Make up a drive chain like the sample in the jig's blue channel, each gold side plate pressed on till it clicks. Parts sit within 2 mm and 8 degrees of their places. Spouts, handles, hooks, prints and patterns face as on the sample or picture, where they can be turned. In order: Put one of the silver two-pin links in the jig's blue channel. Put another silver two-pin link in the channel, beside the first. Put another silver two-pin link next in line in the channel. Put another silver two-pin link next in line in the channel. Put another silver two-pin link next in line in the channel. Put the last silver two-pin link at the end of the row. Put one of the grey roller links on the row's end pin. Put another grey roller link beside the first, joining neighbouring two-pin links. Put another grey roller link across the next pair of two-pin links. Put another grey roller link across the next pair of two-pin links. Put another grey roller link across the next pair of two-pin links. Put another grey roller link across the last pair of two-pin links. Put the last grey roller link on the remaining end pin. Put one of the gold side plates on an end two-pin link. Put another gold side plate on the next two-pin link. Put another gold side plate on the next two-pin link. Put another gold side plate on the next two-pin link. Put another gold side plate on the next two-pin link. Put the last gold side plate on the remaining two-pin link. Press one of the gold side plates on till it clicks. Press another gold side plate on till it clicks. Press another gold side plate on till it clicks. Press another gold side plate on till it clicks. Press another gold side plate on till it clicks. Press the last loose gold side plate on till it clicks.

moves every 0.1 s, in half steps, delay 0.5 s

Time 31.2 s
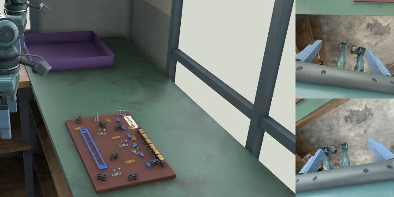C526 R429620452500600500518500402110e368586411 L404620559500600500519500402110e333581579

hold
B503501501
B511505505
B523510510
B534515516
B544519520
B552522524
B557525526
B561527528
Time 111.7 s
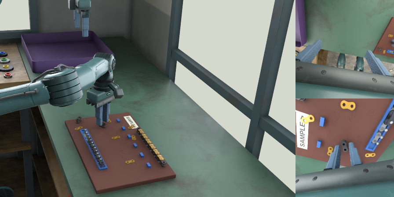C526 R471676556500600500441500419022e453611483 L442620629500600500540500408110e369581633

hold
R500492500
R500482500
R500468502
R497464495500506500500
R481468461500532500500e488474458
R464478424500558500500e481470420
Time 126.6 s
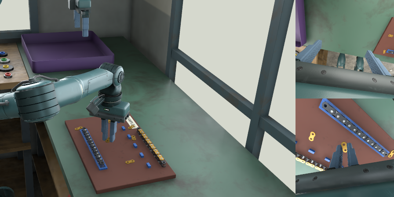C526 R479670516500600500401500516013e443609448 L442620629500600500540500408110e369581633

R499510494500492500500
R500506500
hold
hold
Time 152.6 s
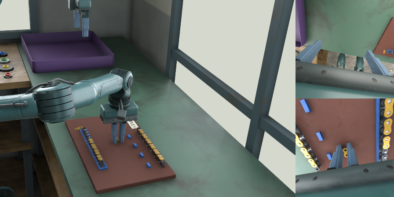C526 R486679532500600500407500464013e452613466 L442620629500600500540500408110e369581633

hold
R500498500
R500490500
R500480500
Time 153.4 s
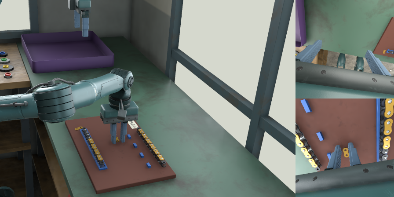C526 R487678532500600500407500464020e452613466 L442620629500600500540500408110e369581633

R496496517500524500500
R495502515500524500500
R496504511
hold
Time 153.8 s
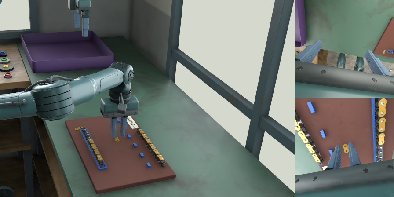C526 R486672533500600500406500466024e451611466 L442620629500600500540500408110e369581633

R500500500500500500500
hold
R500502500500498500497
R498512500500484500500
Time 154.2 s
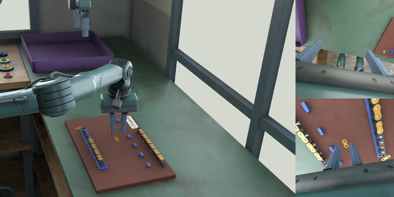C526 R486672536500600500402500480024e451610468 L442620629500600500540500408110e369581633

R499522502500472500500
R498528500500478500500
R498528500
R500522498
R500514500
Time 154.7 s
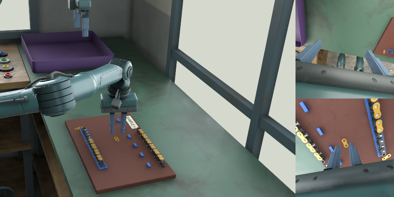C526 R485672536500600500402500480021e451610469 L442620629500600500540500408110e369581633

hold
R500502500
R500500500500500500480
hold
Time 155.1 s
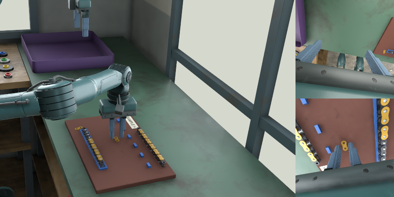C526 R485678536500600500406500467021e452613469 L442620629500600500540500408110e369581633

hold
hold
hold
hold
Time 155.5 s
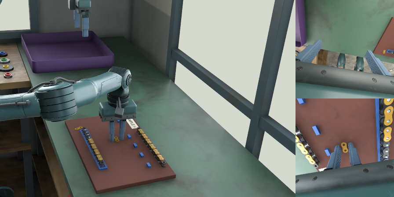C526 R485679536500600500406500467021e452614469 L442620629500600500540500408110e369581633

R500490500
R500480500
R500470500
R494468499
R459470491500496500500e487476478
R418478484500494500500
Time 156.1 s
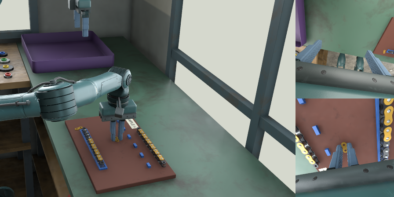C526 R485679536500600500406500467013e452614468 L442620629500600500540500408110e369581633

R395492479500492502500
R398504478500492502500
R435512486
R474510496
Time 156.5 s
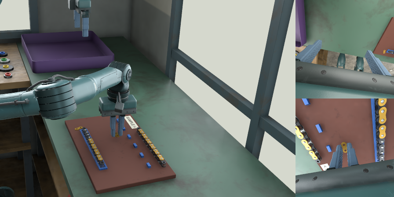C526 R485674536500600500406500467013e452612468 L442620629500600500540500408110e369581633

R496508501
hold
hold
hold
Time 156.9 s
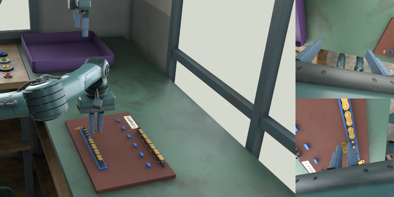C526 R464672531501600500408501462013e447609458 L442620629500600500540500408110e369581633

R500504500
R500508500
R500510500
R500510500
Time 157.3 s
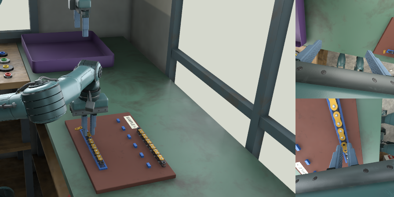C526 R463673531500600500408500462013e447609458 L442620629500600500540500408110e369581633

hold
hold
hold
R500502500500500500510
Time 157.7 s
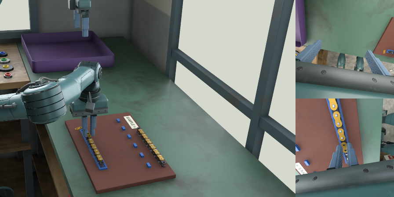C526 R463674531500600500408500462013e448609458 L442620629500600500540500408110e369581633

R500502500500500500506
hold
hold
R500498500
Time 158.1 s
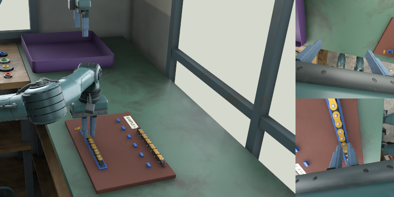C526 R463675531500600500408500462013e448610458 L442620629500600500540500408110e369581633

R502490500
R497482505500498500517
R481480533500478500500e503482530
R462484566500458500500e512480559
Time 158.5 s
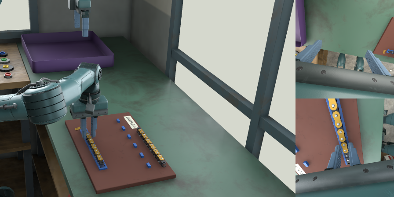C526 R463675531500600500408500462019e448610458 L442620629500600500540500408110e369581633

R452496585500446500500e516486576
R453508581500448500500
R471510552500468500500
R490504519500488500500
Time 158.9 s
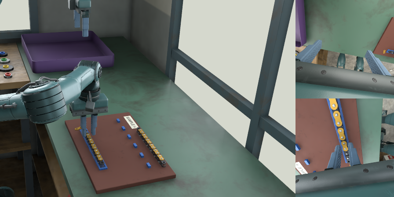C526 R462673532500600500408500460019e448609458 L442620629500600500540500408110e369581633

hold
hold
hold
R496510501
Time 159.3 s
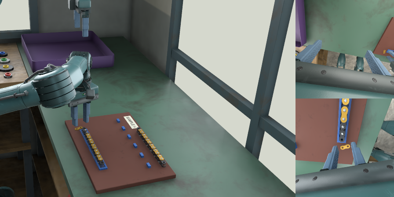C526 R453673549500600499429500430036e451606474 L442620629500600500540500408110e369581633

R494520501
R497528503
R498526500
R500520500
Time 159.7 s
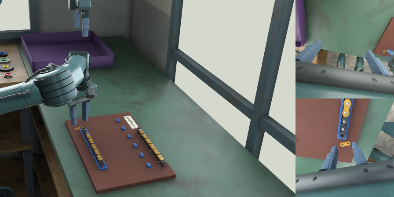C526 R453673549500600500430500429036e451606474 L442620629500600500540500408110e369581633

R502512500
R500506500
R500502500
R500502500
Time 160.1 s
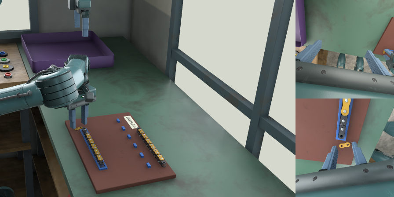C526 R452677550500600500430500429036e451608475 L442620629500600500540500408110e369581633

R500502500500500500464
hold
hold
hold
hold
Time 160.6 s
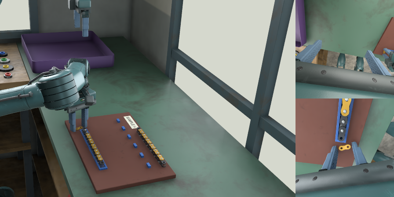C526 R452679549500600500429500429036e452609475 L442620629500600500540500408110e369581633

hold
R500492498
R500478498
R500466500
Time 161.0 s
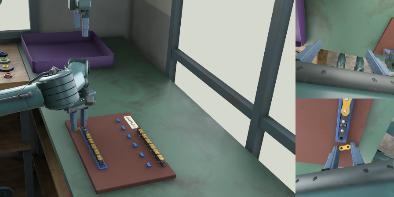C526 R452679550500600500429500429028e452609475 L442620629500600500540500408110e369581633

R501462504
R499472513
R495484522
R493498524
R493508524
R497524515e502502518
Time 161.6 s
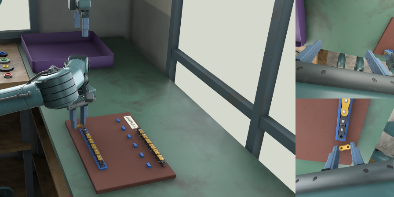C526 R452675549500600500429500429028e451608475 L442620629500600500540500408110e369581633

R499536506
R500536500
R498526500
R500512500
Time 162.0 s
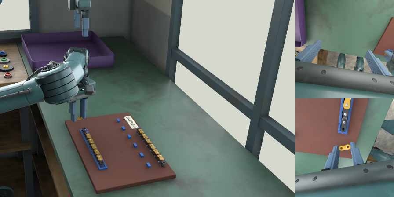C526 R451671553500600500429500429028e451606478 L442620629500600500540500408110e369581633

hold
hold
hold
R500500500500500500510
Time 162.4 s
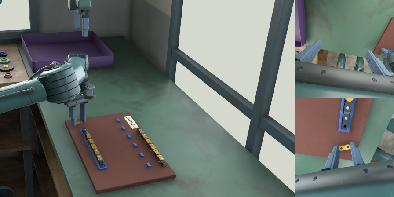C526 R451677555500600500429500429028e452608481 L442620629500600500540500408110e369581633

R500500500500500500507
hold
hold
R500494500
R500486500
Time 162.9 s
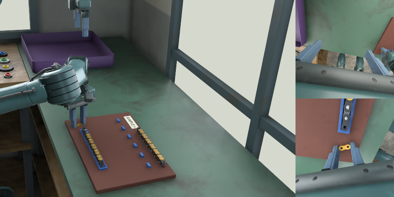C526 R451679555500600500429500429028e452608481 L442620629500600500540500408110e369581633

R500476500
R500468500
R500470500500508500488
R500482500500522500500
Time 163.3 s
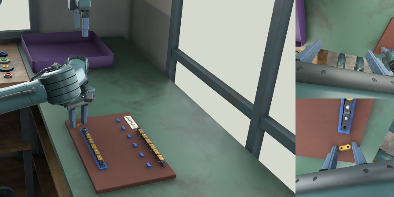C526 R451679555500600500429500429035e452608481 L442620629500600500540500408110e369581633

R500494500500544500500
R500496502500570500500e493482504
R500496502500584500500
R500498500500590500500
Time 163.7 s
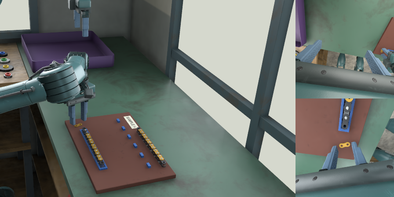C526 R451675555500600500429500429035e451607480 L442620629500600500540500408110e369581633

R500500500500590500500
R500500500500590500500e489476505
R500500500500590500500
R500500500500592500500
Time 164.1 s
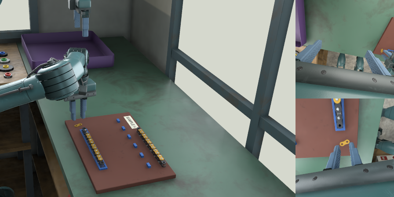C526 R451672555500600500408500460023e450603481 L442620629500600500540500408110e369581633

R500502500500580500500
R500502500500560500500
R500502500500536500500
hold
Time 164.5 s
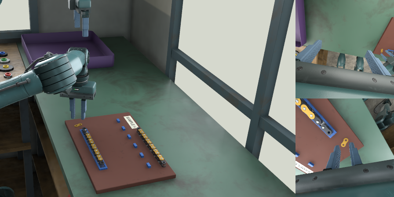C526 R451672555500600500401500515023e449600481 L442620629500600500540500408110e369581633

hold
hold
R500512498500500500497
R500524498
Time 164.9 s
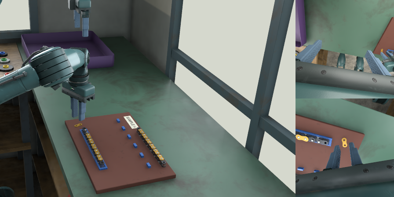C526 R451672555500600500425500566023e447597482 L442620629500600500540500408110e369581633

R500530498
R500528500
R500522500e500502508
R500514500e498498511
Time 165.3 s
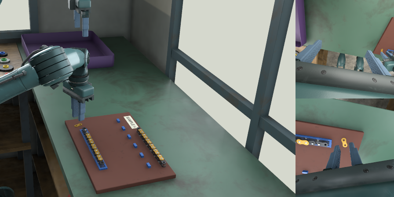C526 R451672555500600501429499570023e447597482 L442620629500600500540500408110e369581633

Re499498504
hold
hold
R500502500500500500480
